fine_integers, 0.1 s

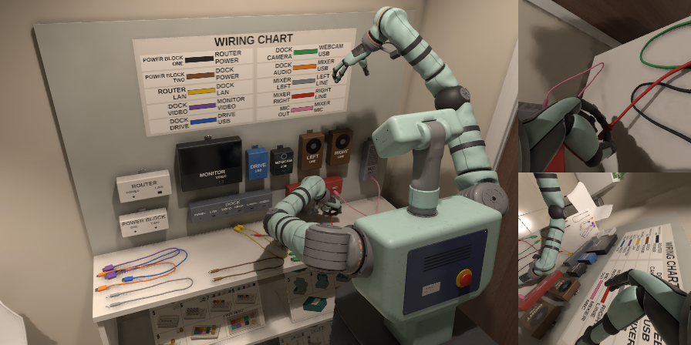R 534 -82 606, 44 -29 -85, 27 94 -18, 81, tips 13 -10 103, 18 89 104, 3 90 105. L 576 -90 36, 35 -8 -93, 25 97 1, 0, tips 15 -31 89, 17 -47 91, 5 -36 56. Base. Camera -502 631 921, 82 -31 -48, -35 -93 1
53443,-8243,60586,3001,26052,-3412,8060,1265,-1040,10328,1782,8902,10427,339,8965,10527,57589,-8988,3599,3480,27512,-574,0,1467,-3056,8944,1700,-4667,9129,535,-3619,5641,0,0,0

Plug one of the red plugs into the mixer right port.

53477,-8250,60556,3002,26056,-3417,8060,1258,-1031,10331,1785,8896,10429,337,8961,10529,56938,-8956,7525,3484,27534,-578,18,1567,-3856,8544,1700,-3867,8629,535,-3619,5341,-2,5,5
